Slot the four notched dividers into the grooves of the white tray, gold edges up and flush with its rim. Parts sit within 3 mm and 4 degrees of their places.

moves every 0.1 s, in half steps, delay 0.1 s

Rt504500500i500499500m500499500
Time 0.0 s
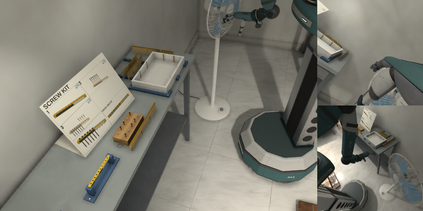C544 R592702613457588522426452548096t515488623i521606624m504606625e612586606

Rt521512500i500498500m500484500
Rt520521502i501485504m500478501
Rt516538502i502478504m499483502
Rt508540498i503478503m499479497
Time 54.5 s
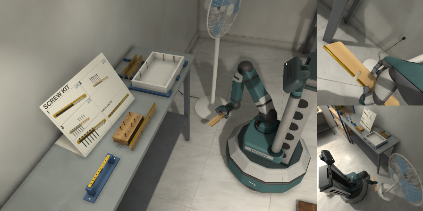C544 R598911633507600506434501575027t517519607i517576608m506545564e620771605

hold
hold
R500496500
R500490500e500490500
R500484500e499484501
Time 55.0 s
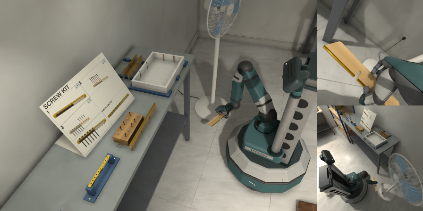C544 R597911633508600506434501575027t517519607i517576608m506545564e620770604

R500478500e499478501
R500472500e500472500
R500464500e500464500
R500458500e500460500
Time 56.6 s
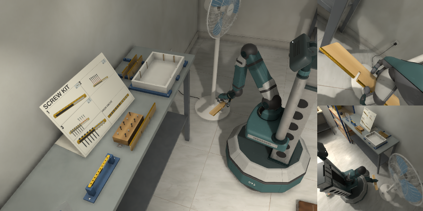C544 R597877633508600506434501575027t515519607i518576608m506545563e621737603

R500458500e500458500
R500460500e499460501
R500458500e500458500
R500458500e500458500
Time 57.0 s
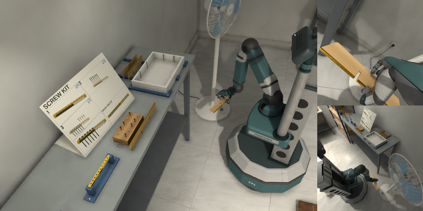C544 R597869633508600506434501575027t515519607i518576608m506545563e621728603

R500460500e500460500
R500460500e500460500
R500460500e500460500
R500460500e500460500
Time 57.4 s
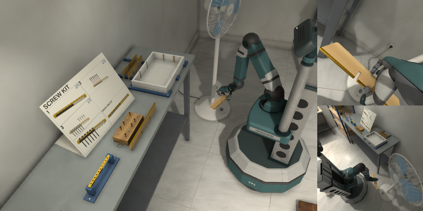C544 R597860633508600506434501575027t515519607i518576608m506545563e621719603

R500460500t502515495i501484494e500460500
R500460500e499460501
R500458500e500458500
R500460500e500460500
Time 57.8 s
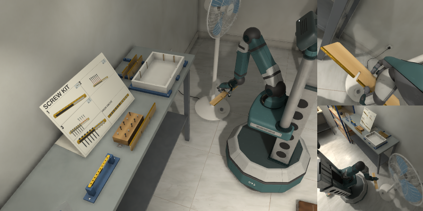C544 R597851633508600506434501575027t516519607i517576608m506545563e621710603

R500462500e500462500
R500460500e501460499
R500460500e500460500
R500460500e500460500
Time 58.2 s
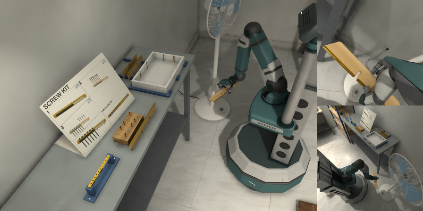C544 R597842633508600506434501575027t517519607i516576608m506545563e621702603

R500458500e501458499
R500458500e500458500
R500458500e500458500
R500460500e499460501
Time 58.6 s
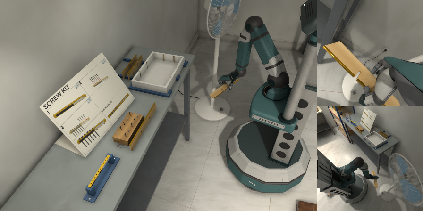C544 R597833633508600506434501575027t517519607i516576608m506545563e621693603

R500458500e500458500
R500460500e500460500
R500460500e500460500
R500460500e500460500
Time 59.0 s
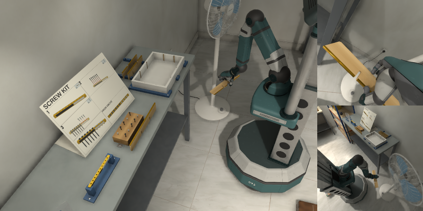C544 R597824633508600506434501575027t517519607i516576608m506545563e621684603

R500460500e499460501
R500464500e496462504
R500468500e494468509
R500474500e496474507
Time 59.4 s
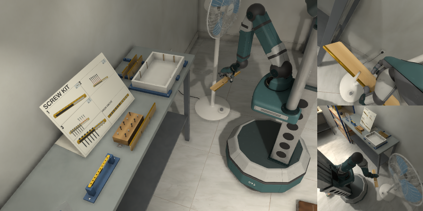C544 R597816633508600506434501575027t517519607i516576608m506545563e620675604

R500480500e499480501
R500486500e500488500
hold
hold
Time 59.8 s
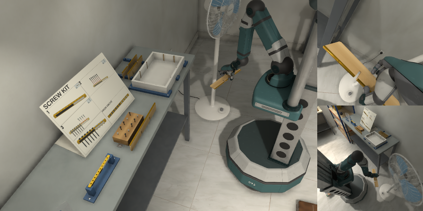C544 R597812633508600506434501575027t517519607i516576608m506545563e620671605

hold
hold
hold
R500494500
R500486500e501486499
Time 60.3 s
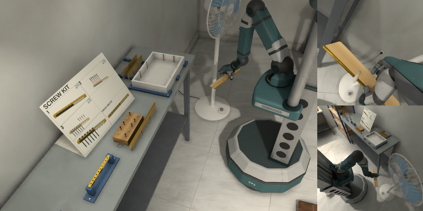C544 R597811633508600506434501575027t517519607i516576608m506545563e620671605

R500480500e500480500
R500476500e499476501
R500470500e499470501
R500462500e500462500
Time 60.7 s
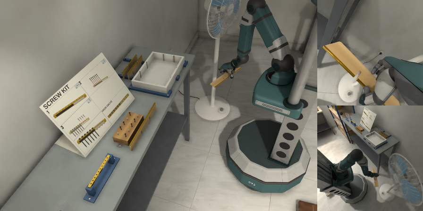C544 R597807633508600506434501575027t517519607i516576608m506545563e620667605

R500456500e501458499
R500452500e503452494
R500450500e504450493
R500452500e503454494
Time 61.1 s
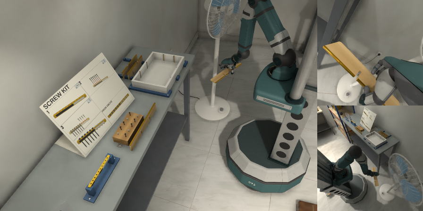C544 R597797633508600506434501575027t517519607i516576608m506545563e620658604

R500456500e501456499
R500458500t499515494e500458500
R500460500e500460500
R500458500e501460499
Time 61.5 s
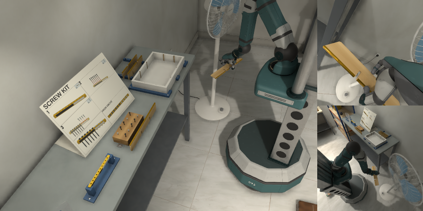C544 R597787633508600506434501575027t517519607i516576608m506545563e620648603

R500458500e501458499
R500460500e500460500
R500462500e499462501
R500458500e500458500
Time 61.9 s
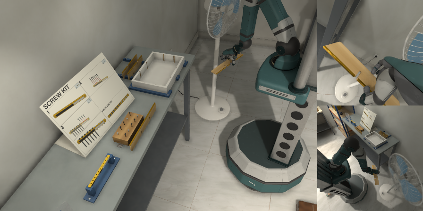C544 R597778633508600506434501575026t516520607i516576609m506545563e621639603

R500458500e500458500
R500456500e501458499
R500458500e500458500
R500460500e499460501
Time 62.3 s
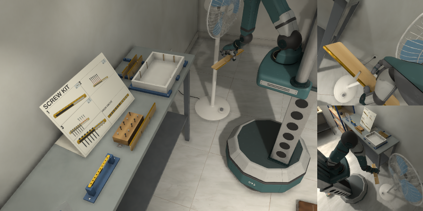C544 R597769633508600506434501575026t516520607i516576609m506545563e621630603

R500460500e499460501
R500456500e501458499
R500458500e501458499
R500460500e500460500
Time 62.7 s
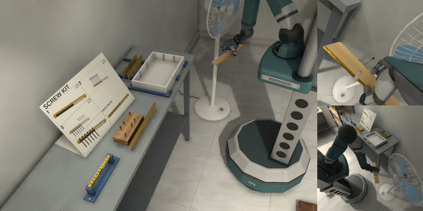C544 R597760633508600506434501575026t516520607i516576609m506545563e621621603

R500460500e500460500
R500460500e500460500
R500460500e500462500
R499462501e499462501
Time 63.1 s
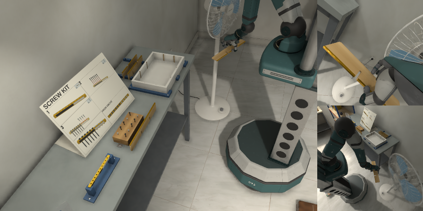C544 R597752633508600506434501575026t516520607i516576609m506545563e621612603

R500458500e500458500
R500458500e500458500
R500458500e500458500
R500458500e500458500
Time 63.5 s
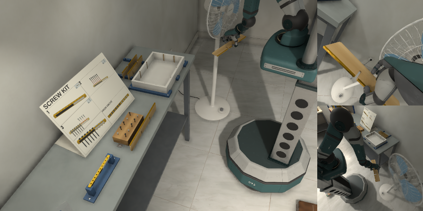C544 R597743633508600506434501575026t516520607i516576609m506545563e621603603

R500458500e500458500
R500458500e500458500
R500460500e500460500
R500462500e500462500
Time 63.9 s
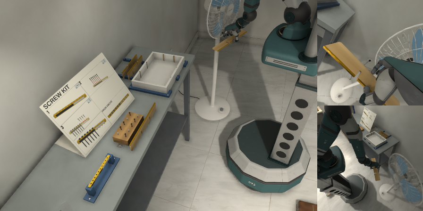C544 R597734633508600506434501575026t516520607i516576609m506545563e620594603

R500460500e501460499
R500458500e501458499
R500460500e499460501
R500460500e499460501
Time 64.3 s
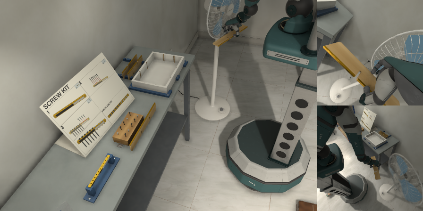C544 R597725633508600506434501575026t516520607i516576609m506545563e621585603

R500458500e500458500
R500460500e500460500
R500464500e497464503
R500468500e494468509
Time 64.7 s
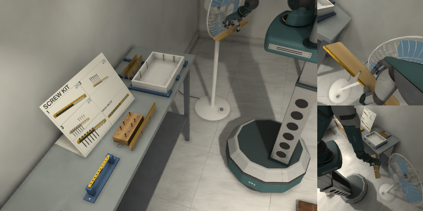C544 R597716633508600506434501575026t516520607i516576609m506545563e620577603

R500476500e494474509
R500484500e497484503
R500488500e501490499
hold
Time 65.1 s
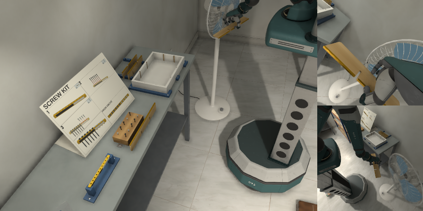C544 R597712633508600506434501575026t516520607i516576609m506545563e619571605

hold
R499500499
R490500487500494500500
R477500472500490500500
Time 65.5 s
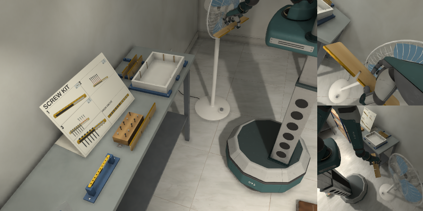C544 R597712633507600506434501575026t516520607i516576609m506545563e619571605

R461502457500484500500
R448502444500478500500
R438502431500472500500
R433500423499470501500
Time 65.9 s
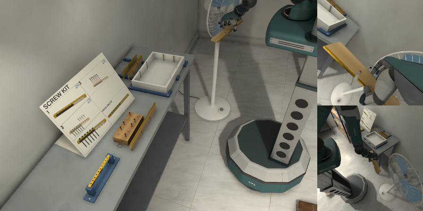C544 R588712623507600507424501565026t516520607i516576609m506545563e614571601

R430498417499470501500
R433496417499470501500
R441494423499472501500
R450494434499476501500
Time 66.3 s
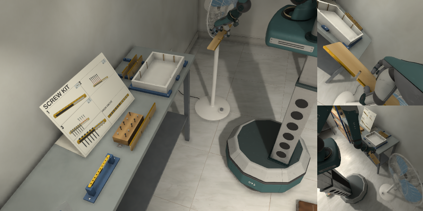C544 R574712607505600508411501546026t516520607i516576609m506545563e605571591

R463494449499484501500
R474496466497488500500
R486498480
hold
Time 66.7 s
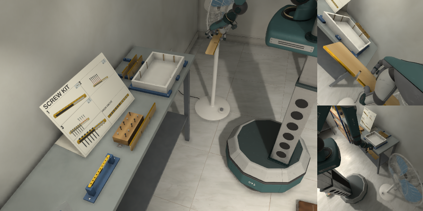C544 R568711598504600508407501536026t516520607i516576609m506545563e601570583

hold
hold
B500500501
B506500508
B516500521
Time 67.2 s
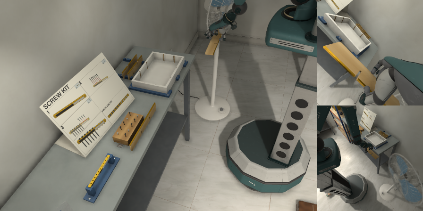C544 R567711597504600508406501535026t516520607i516576609m506545563e601570583

B527501536
B537502549
R497500500t499514495i503483493 B545502559
B551503565
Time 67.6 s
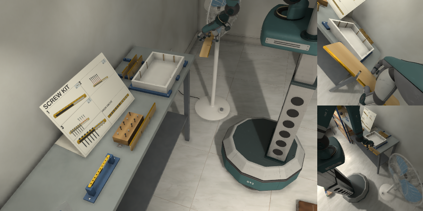C544 R554711592503600508403501526026t516520607i516576609m506545563e588570581

R499500499 B554504572
B554504572
B553503568
B549503562
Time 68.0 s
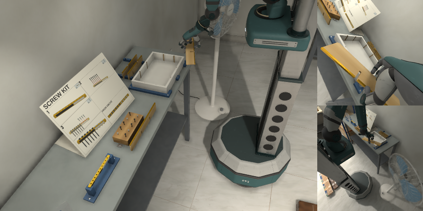C544 R526711578502600508400501505026t515520607i517576609m506545563e562570575

B542502555
R503498500 B534502544
B524501531
B512501515
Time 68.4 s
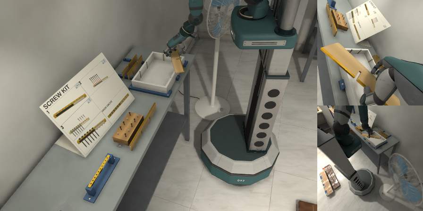C544 R506711563500600509401501488026t515520607i517576609m506545563e543570566

R503498503
hold
hold
hold
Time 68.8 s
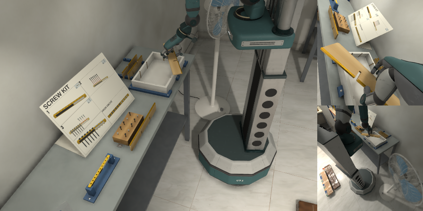C544 R504711561500600509401501486026t515520607i517576609m506545563e540570564

hold
hold
R500500500 B500500500
R487504499
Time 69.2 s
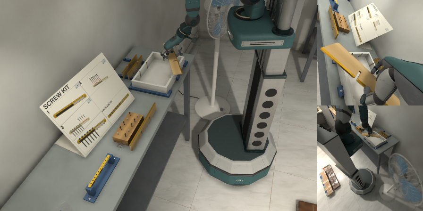C544 R504711561500600509401501486026t515520607i517576609m506545563e540570564

R470508499499502501500
R455512498
R442514496499502501500
R431518496497504503500
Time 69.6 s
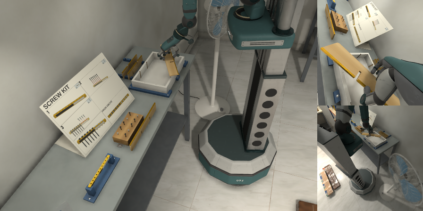C544 R498713560499600508401501486026t515520607i517576609m506545563e537572564

R425520497496504501500t501514496
R422520497497504503500
R421520495497504503500
R424526495497504503500
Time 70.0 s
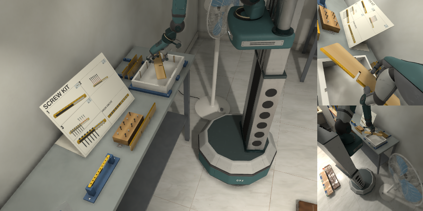C544 R482717559499600506401499489027t515519607i517576609m506545563e532579564

R431534496497504503500
R455540498
R482542499
R497532500
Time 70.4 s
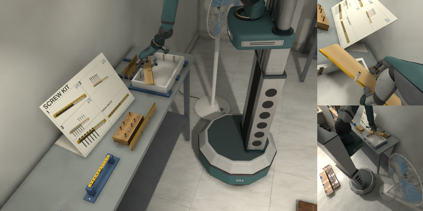C544 R467724559498600504400498492027t515518608i517575608m506545563e525588564

R500520500
R500514500t502516495
R501514501
R501512501
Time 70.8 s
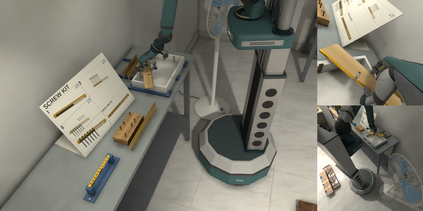C544 R467730558497600504400498492027t515518608i517575608m506545563e522593563

R500508500
R500504500
R500504500
hold
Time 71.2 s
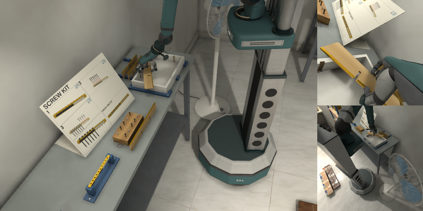C544 R467732559497600504400498492027t516518607i517575608m506545563e522595563

hold
hold
R500500500
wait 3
Rt501510498i500490497
Rt500502500i500498500
Rt499498500i500502500
Rt499496502i500504500
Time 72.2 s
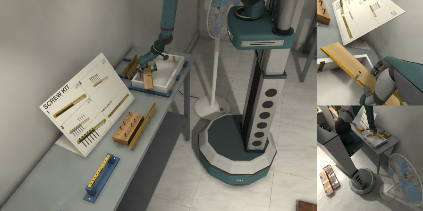C544 R467732558497600504400498491027t515518607i517575608m506545563e522595563

Rt499493506i499509507m500499502
Rt500493507i499507507m500499506
Rm500498507
Ri499500501m500499507
